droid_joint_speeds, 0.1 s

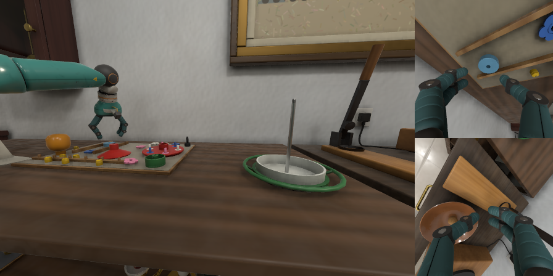R joints 131 66 -100 63 -56 68 134, 694 -243 160, 25 31 -92, 37 85 39, 15, tips 0 -17 145, 12 16 147, -12 16 147. L joints 27 85 17 79 -121 93 165, 455 706 62, 12 38 -92, -99 12 -8, 57, tips 0 37 146, 12 -36 147, -12 -36 146. Torso joints 366. Base. Head 31 10. Camera 172 48 145, 84 51 -17, 52 -85 0

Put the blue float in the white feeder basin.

[0.00, 0.01, 0.00, 0.01, 0.00, 0.00, 0.00, 0.88, 0.000, 0.000, 0.000, 0.000, 0.000, 0.000, 0.000, 0.000, 0.000, -0.10, -0.02, 0.06, 0.05, -0.02, 0.00, 0.06, 0.55, 0.000, 0.000, 0.000, 0.000, 0.000, 0.000, 0.000, 0.000, 0.000, 0.000, 0.000, 0.000, 0.00, 0.00, 0.00]
